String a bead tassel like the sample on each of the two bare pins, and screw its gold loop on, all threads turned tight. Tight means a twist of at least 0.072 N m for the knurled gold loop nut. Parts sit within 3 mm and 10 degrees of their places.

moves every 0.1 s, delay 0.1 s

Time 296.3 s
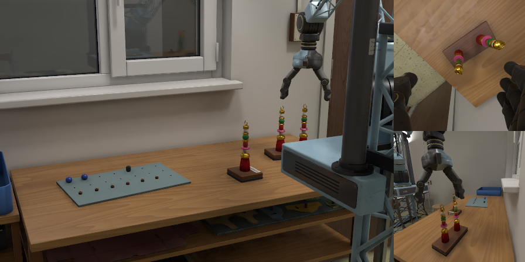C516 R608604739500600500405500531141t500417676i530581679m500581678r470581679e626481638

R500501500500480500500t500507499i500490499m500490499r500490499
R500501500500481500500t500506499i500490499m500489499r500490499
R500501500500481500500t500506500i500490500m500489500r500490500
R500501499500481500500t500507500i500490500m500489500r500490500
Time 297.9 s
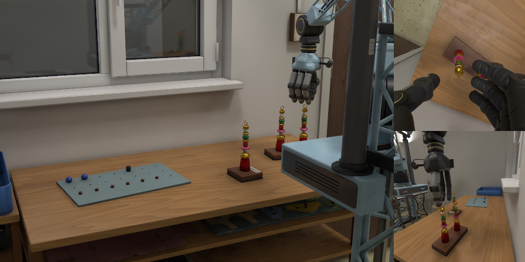C516 R609607739500600500437500422051t500456676i530529678m500530678r470529678e639485641

R500503500500480500500t500512500
R501503500500480500500t500503499i500498500m500498500r500497500
R500503500500481500500t500502499i500499500m500499500r500499500
R499504500501481500500t500503500i500501500
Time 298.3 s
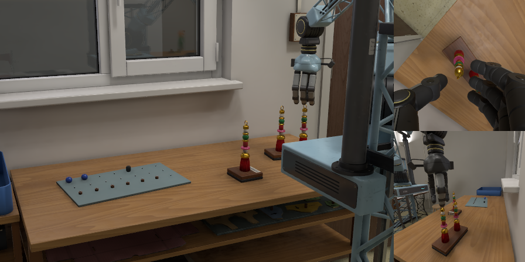C516 R609608739500600500464500407035t500468676i530526678m500526678r470526678e642487642

R500505500501480501500t500504500i500499500m500499500
R501506500500481500500t500501500i500501500m500501500r500501500
R500508500500482500500t500501500
R499510500500485500500t500501500m500501500
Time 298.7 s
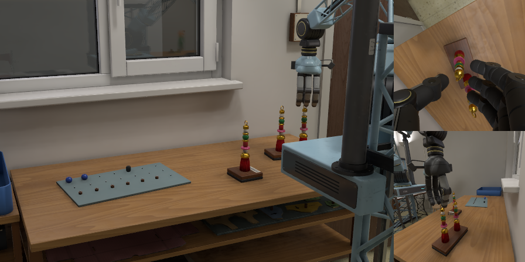C516 R609610739500600500493500400032t500470676i530526678m500526678r470526678e646489643

R500511499500490500500
R500511500500494500500
R500510500
R500508499
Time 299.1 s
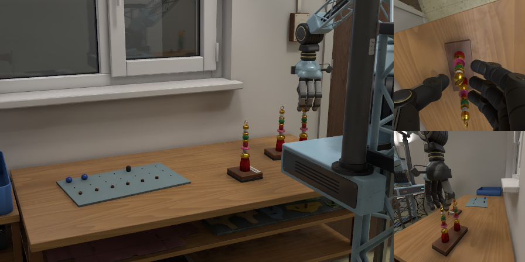C516 R609615739500600500510500401033t500471676i530527678m500527678r470526678e648492645

R500505499
R500502500
hold
R500500500
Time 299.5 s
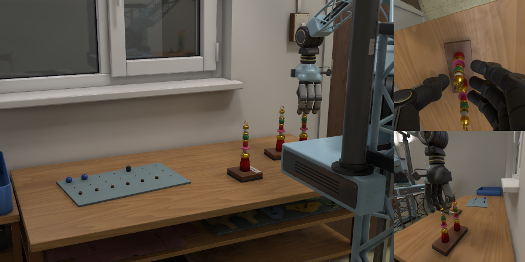C516 R609618739500600500510500401032t500471676i530527678m500527678r470527678e648493646

hold
Rt500502500i500498500m500498500r500498500
Rt500505500i500495500m500495500r500495500
Ri500495500r500495500
Rt500505500i500495500m500495500r500495500
Rt500505500i500495500m500495500r500495500
Rt500505500i500495500m500495500r500495500
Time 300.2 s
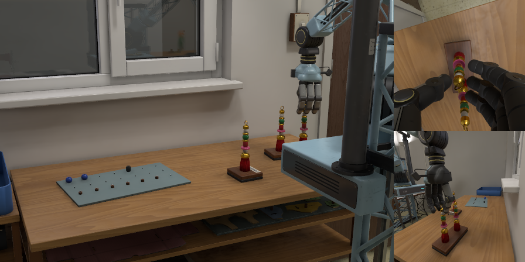C516 R609618739500600500510500401023t500475676i530522678m500522678r470522678e648493646

Rt500501500i500499500m500499500r500499500
Rt500503499i500499499m500499499r500499499
Rt500505498i500498499m500498499r500498499
Rt500506498m500497499
Rt500506498i500497499m500497499r500497499
Rm500496499
hold
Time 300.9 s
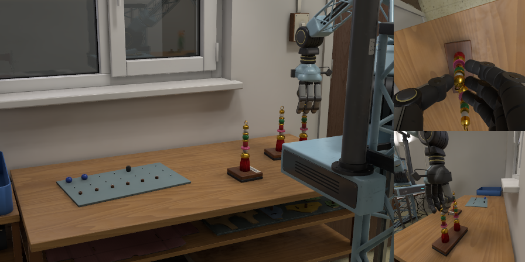C516 R609618739500600500510500401016t500479675i530517677m500519678r470516677e648493646

R501500499
R501500499500503500500
R500500499500519500500
R500500499500537500500
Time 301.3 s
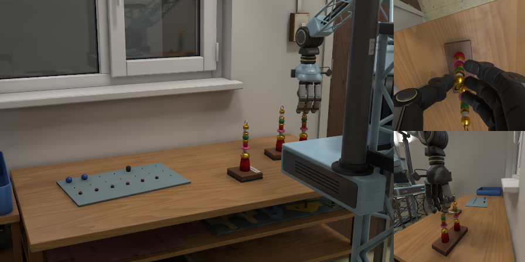C516 R609618739500600500509500400016t500480675i530515677m500518678r470515677e648492646

R500501499500545500500
R500501500499547500500
R500501500499548500500
R500501499500548499500
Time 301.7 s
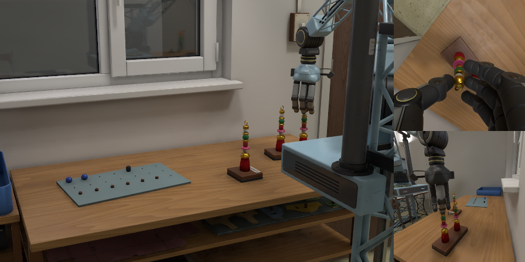C516 R609618739500600500449500414015t500480675i530515677m500518678r470515677e640489645

R500501499500547499500
R499501500499547500500
R500501500499547500500
R500501499500547500500
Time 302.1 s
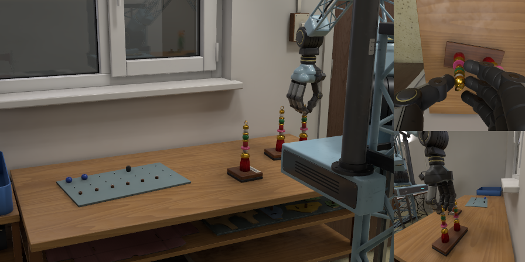C516 R609618739500600500405500470015t500480675i530515677m500519678r470515677e631487644

R499501499500547500500m500495499e484497498
R500501500500547500500
R500501500499547500500
R499501500499548499500
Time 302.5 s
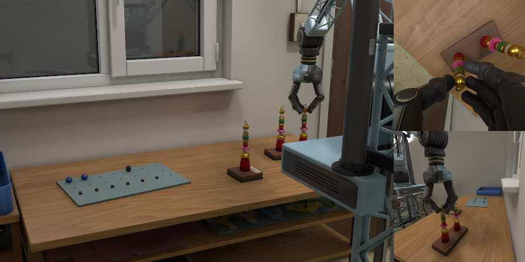C516 R609618739499600500408499540015t500481675i530515677m500519678r470515677e624485643

R500501501500548499500
R500501500500547500500
R500501500500547500500
R500501501499547500500
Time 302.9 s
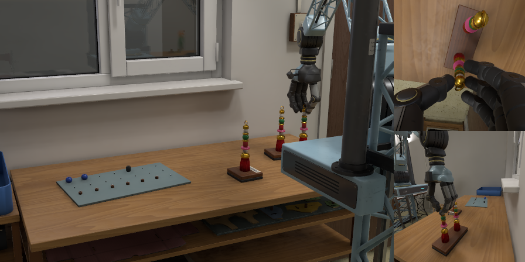C516 R609618738500600500459500591015t500481675i530515677m500519678r470515677e615485643

R500501500499547500500
R500501500500547499500
R500501500500547499500
R500501500500547500500
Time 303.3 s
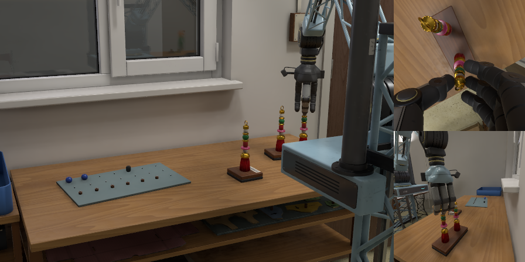C516 R609618739500600500529500596015t500481675i530515677m500519678r470515677e606485642

R501501500500547500500
R501501500499547500500
R500501500499547500500
R501501500500548500500
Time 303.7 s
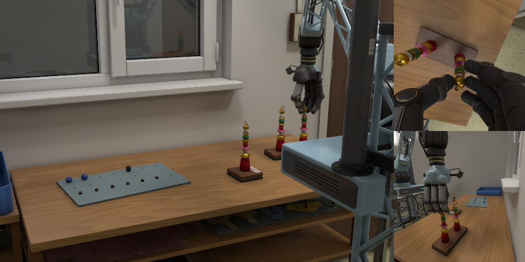C516 R609618739500600500585500553015t500481675i530515677m500519678r470515677e598487642

R501501500500548499500
R500501500499547499500
R500501500499547500500m500495498
R500501499500547500500
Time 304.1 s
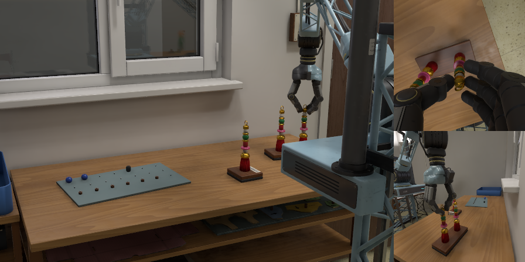C516 R609618739500600500598500482015t500480675i530515677m500518678r470515677e589489642

R500501499500546500500
R500501500500545500500t500504499
R501501500500545500500t500502499m500498499
R500501499499545500500t500499500m500499500
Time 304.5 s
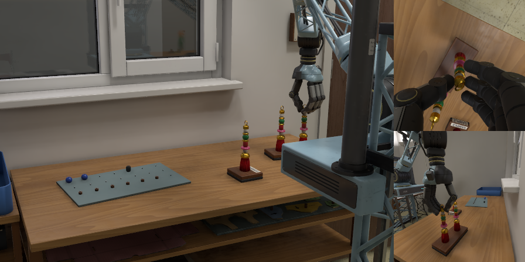C516 R609618739500600500563501423015t500480675i530515677m500518678r470515677e580492642

R500501499499540500500i500501500m500501500r500501500
R500501500500522500500t500499500
R500500500500506499500t500499500i500502500m500501500r500502500
Rt500498500i500503500m500502500r500503500
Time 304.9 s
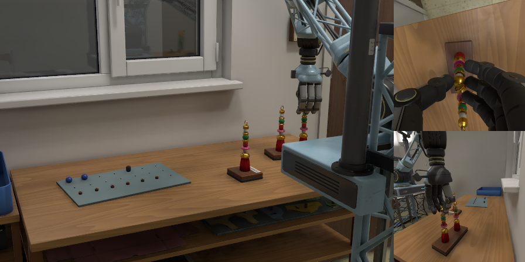C516 R609618739500600500514500401018t500479675i530516677m500520678r470515677e574496642

R500499500500500500500t500495500i500506500m500505500r500506500
Rt500495500i500506501r500507501
Ri500506501r500506501
Rr500504501
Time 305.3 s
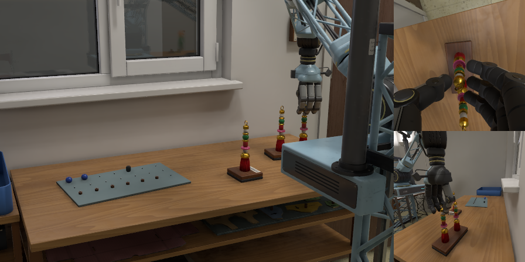C516 R609618739500600500514500401025t500475675i530521677m500523678r470521677e574496642

hold
R500500500500494500500
R500500500500477500500
R500500499500461500500
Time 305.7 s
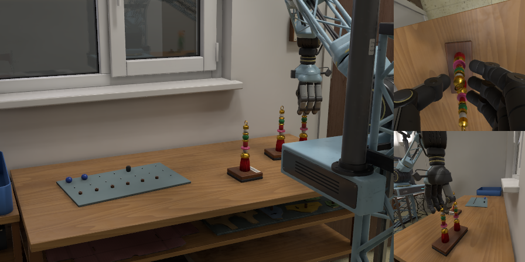C516 R609618739500600500517500401028t500473675i530524678m500525678r470524678e574496642

R501500499500455500500
R500500500500455500500
R500500500500455500500
R500500499500454500500
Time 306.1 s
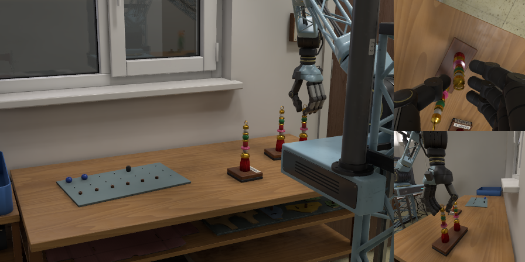C516 R609618739500600500572500431028t500473675i530524678m500525678r470524678e582492642

R500499500500453501500
R500499500500453501500
R500500500500453500500
R500500500501453500500
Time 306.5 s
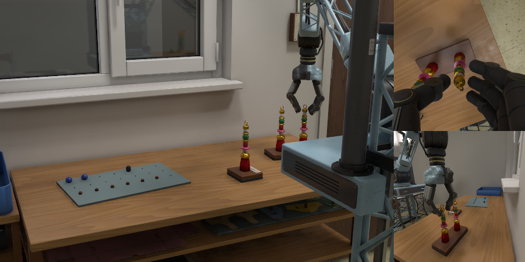C516 R609618739500600500600500495028t500473675i530524678m500525678r470524678e591489642

R500499500501453501500
R501500499500453501500
R500500500500453500500
R500499500500453500500
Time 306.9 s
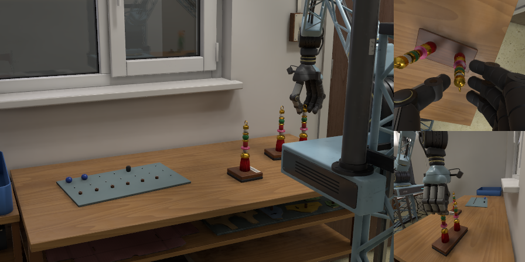C516 R609618738500600500578500563029t500473675i530524678m500525678r470524678e600486642

R500499500500453500500
R501500500500453500500
R500500500500453500500
R500500500500453501500
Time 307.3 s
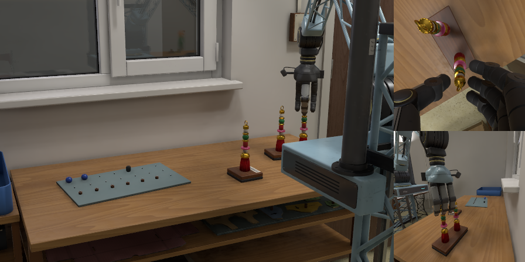C516 R609618738500600500517500599029t500473675i530524678m500525678r470524678e608485642

R500500500500453501500
R500500500500453500500
R500500499501453500500
R500500499501453501500
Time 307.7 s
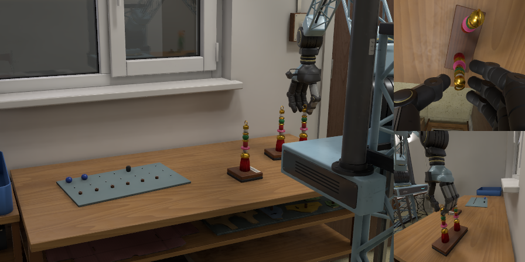C516 R609618739500600500447500585029t500473675i530524678m500525678r470524678e616485643

R501500500500453500500
R500500500500453500500
R499500500500452500500
R501499500500452500500
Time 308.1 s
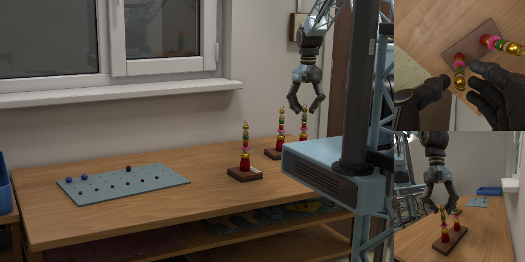C516 R609618738500600500404500529029t500473675i530524678m500525678r470524678e625485643

R500500500500453500500
R500500500500453500500
R500500500500453501500
R500500500500453501500
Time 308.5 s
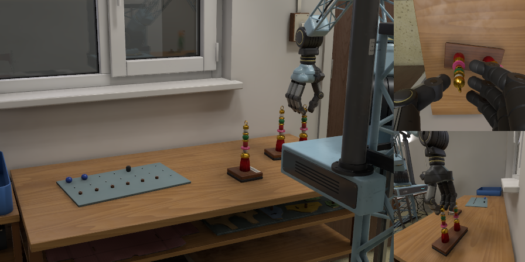C516 R609618738501600500410500457029t500473675i530524678m500525678r470524678e633487644

R500500500501453500500
R500499499501453500500
R500500499500454500500
R501501500500455500500
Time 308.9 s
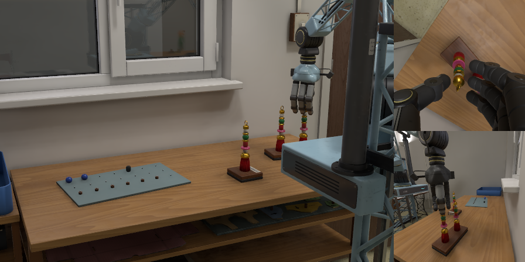C516 R609618738500600500460500408029t500473675i530524678m500525678r470524678e642490645

R500500501500464501500
R500499500500482501500
R500500500500495500500
hold
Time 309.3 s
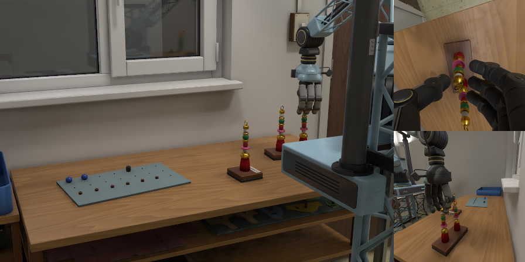C516 R609618739500600500510500401029t500473675i530524678m500525678r470524678e649493646

hold
Rt500502500i500498500m500497500r500498500
Rt500504500i500496500m500496500r500496500
Rm500496500r500496500
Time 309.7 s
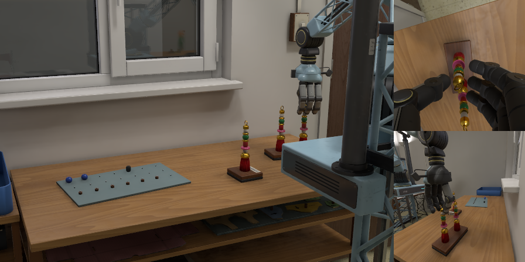C516 R609618739500600500511500401027t500474675i530524678m500523678r470524678e649493646

Rt500504500i500496500m500496500r500496500
Rt500504500i500496500m500496500r500496500
Rt500504500m500496500r500496500
Rt500501500i500501500m500501500r500501500
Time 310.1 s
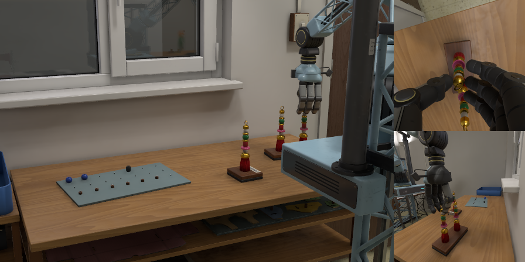C516 R609618739500600500511500401018t500478676i530519678m500519678r470519678e649493646

Rt500503498i500500499m500499499r500500499
Rt500507497i500498499m500497499r500498499
Rt500508497
Ri500497500m500496499r500497500
Rt500508498
Rm500495499r500498500
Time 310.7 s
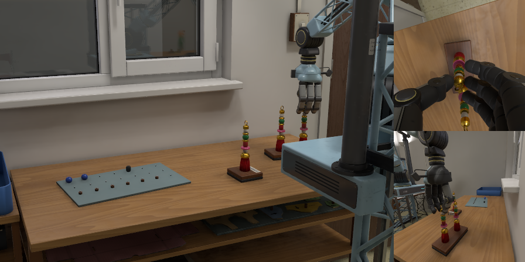C516 R609618739500600500511500401016t500479675i530516677m500518678r470516677e649493646

Ri500498500
R500500499500509500500t500508497m500494498r500498499
R500500499500527500500
R500500499500541500500
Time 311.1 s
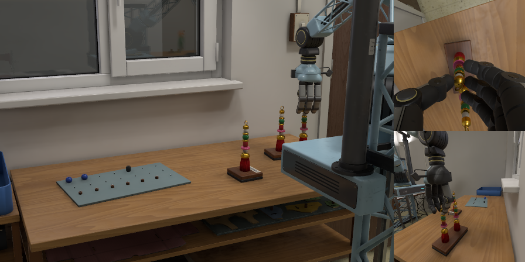C516 R609618739500600500505500400015t500480675i530514677m500518678r470514677e648493646

R500501499500546500500t500508498
R500501499499547500500
R499501499499548500500t500507498
R499501499500548500500
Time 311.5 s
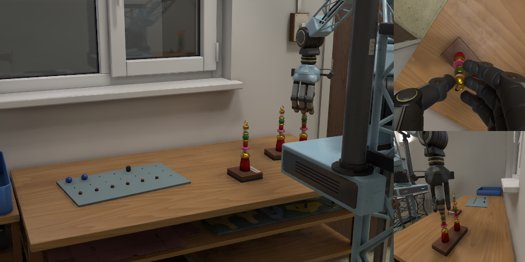C516 R609618739500600500443500418015t500481675i530514677m500519678r470513676e640489645

R499501499500547499500t500506498
R499501500499547500500t500505498
R499502500499548500500
R499501500500548500500i500501500
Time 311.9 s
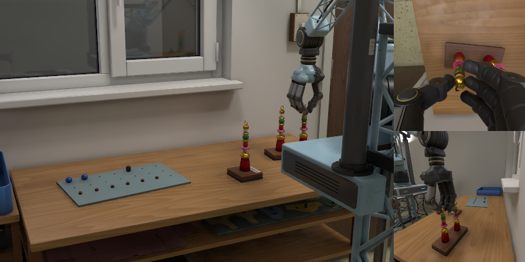C516 R609618739500600500403500476015t500481675i530514677m500519678r470513676e631487644

R499501500500547499500r500500501
R500501500499547500500
R500501500499547500500
R500501500500547500500
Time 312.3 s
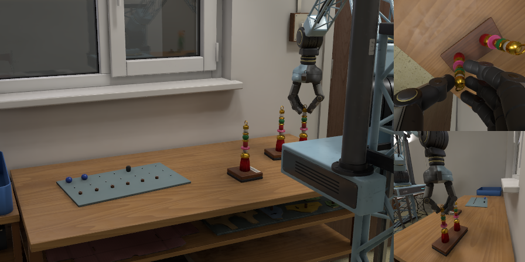C516 R609618738500600500412500547015t500481675i530515677m500519678r470514677e622485643

R500501500500548499500
R500501501500548500500
R500502501500547500500
R500501500499547500500
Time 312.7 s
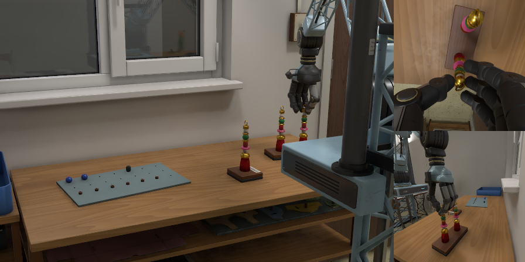C516 R609618738500600500465500594015t500481675i530515677m500519678r470514677e614485643

R500501500499547500500
R501502500500547500500
R501501500500547499500
R500501500499547499500
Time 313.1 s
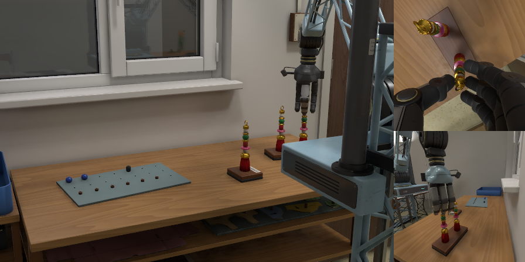C516 R609618738499600500536500593015t500481675i530515677m500519678r470514677e605485642

R500502500499547500500
R501501500500548500500
R501501500500548500500
R501502500500547500500
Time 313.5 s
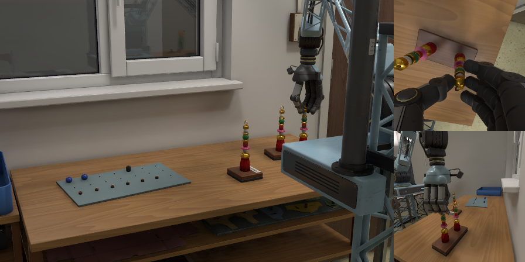C516 R609618739500600500589500546015t500480675i530515677m500519678r470514677e596487642

R501502500499547500500
R501501499499547500500
R500501499500547499500
R500501499500547499500
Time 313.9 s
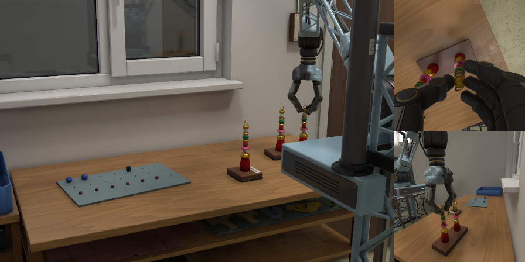C516 R609618739499600500597501476015t500480675i530515677m500518677r470514677e588490642

R500502499499546500500t500506498i500499500
R501501500499545500500t500505499m500495499
R500501499500545500500t500502500i500499500m500498500
R500502499500545500500t500499500i500501500m500501500
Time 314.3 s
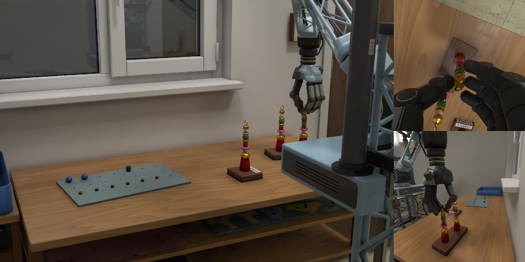C516 R609618739500600500558500418015t500480675i530514677m500518677r470514677e579493642

R500502499500534500500i500502500r500501500
R500501500499515500500m500501500r500502500
Rt500499500i500502500m500501500
Rt500497500i500504500m500503500r500504500
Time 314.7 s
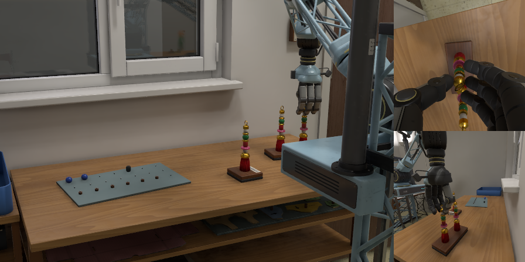C516 R609618739500600500513500401018t500478676i530516677m500520678r470514677e573496642

Rt500494500i500507501m500506500r500508501
Rt500494500i500507501m500505500r500509501
Rt500497500m500502500
Ri500503500
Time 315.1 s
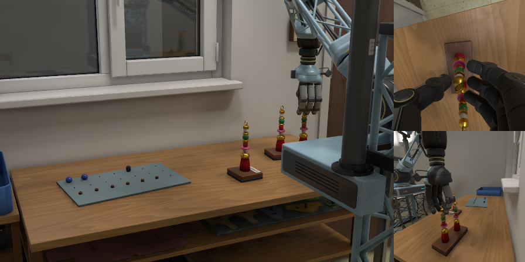C516 R609618739500600500514500401027t500474676i530521677m500524678r470521678e573497642

Ri500502500
R500499500500488500500
R500499500501469500500
R500499499501458500500
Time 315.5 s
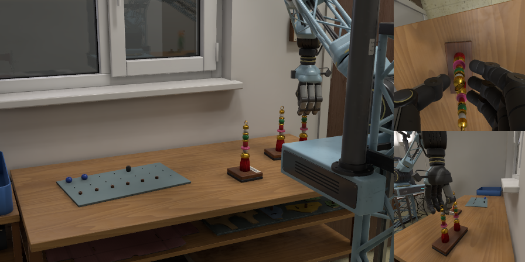C516 R609618739500600500521500402029t500473676i530524678m500525678r470525678e574496642

R501500499500455500500
R500500500500455500500
R500499500500454500500
R500499499500453500500
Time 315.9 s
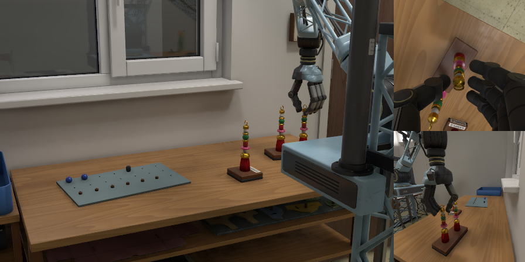C516 R609618739500600500577500436029t500473676i530525678m500525678r470525678e582492642

R500500500500453500500
R500500500500453500500
R500500500500453501500
R500499500500453501500
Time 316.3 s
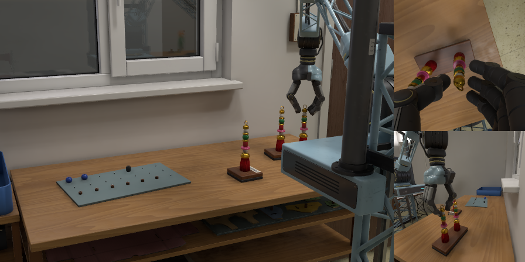C516 R609618738501600500600499503029t500473676i530525678m500525678r470525678e591488642

R500500500501453501500
R500500500501453500500
R500499500500453500500
R500499500500453500500
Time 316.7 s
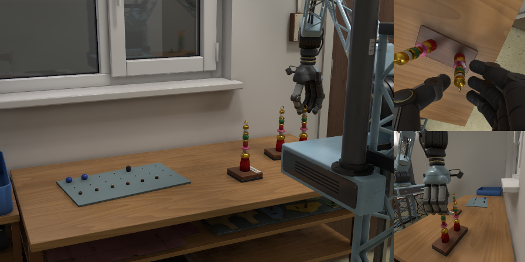C516 R609618738500600500573500568029t500473676i530525678m500525678r470525678e600486642

R501500500500453500500
R501500499500453500500
R500500500500453500500
R500500500500453501500
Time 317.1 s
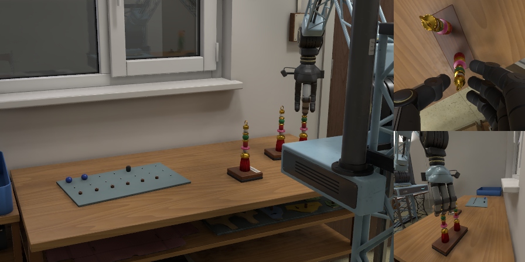C516 R609618738500600500509500600029t500473676i530525678m500525678r470525678e608485642

R500500500500453501500
R501500500500453500500
R500500500500453500500
R500500500500453500500
